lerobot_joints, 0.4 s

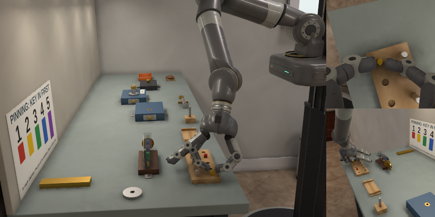R joints 10 66 52 114 65 -28 -22, 533 390 31, 27 47 -84, 91 -42 6, 13, tips 0 -19 158, 30 121 160, 0 17 160, -30 125 157. Torso joints 865. Base. Camera 791 1256 504, -13 -95 -30, -99 14 -3
{"j1.pos": 9.9, "j2.pos": 65.8, "j3.pos": 51.6, "j4.pos": 113.9, "j5.pos": 65.2, "j6.pos": -27.9, "j7.pos": -21.9, "grip.pos": 8, "thumb_x.pos": 0.0, "thumb_y.pos": -19.2, "thumb_z.pos": 158.1, "index_x.pos": 30.3, "index_y.pos": 121.2, "index_z.pos": 160.1, "middle_x.pos": 0.0, "middle_y.pos": 17.0, "middle_z.pos": 160.4, "ring_x.pos": -30.3, "ring_y.pos": 124.8, "ring_z.pos": 156.5, "t1.pos": 865.1, "forward.pos": 0.0, "left.pos": 0.0, "turn_left.pos": 0.0}

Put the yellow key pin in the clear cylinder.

{"j1.pos": 9.9, "j2.pos": 65.8, "j3.pos": 51.6, "j4.pos": 113.9, "j5.pos": 65.3, "j6.pos": -27.9, "j7.pos": -21.9, "grip.pos": 1, "thumb_x.pos": 0.0, "thumb_y.pos": -14.2, "thumb_z.pos": 158.1, "index_x.pos": 30.3, "index_y.pos": 125.6, "index_z.pos": 155.9, "middle_x.pos": 0.0, "middle_y.pos": 12.0, "middle_z.pos": 160.4, "ring_x.pos": -30.3, "ring_y.pos": 125.0, "ring_z.pos": 156.4, "t1.pos": 865.1, "forward.pos": 0.0, "left.pos": 0.0, "turn_left.pos": 0.0}
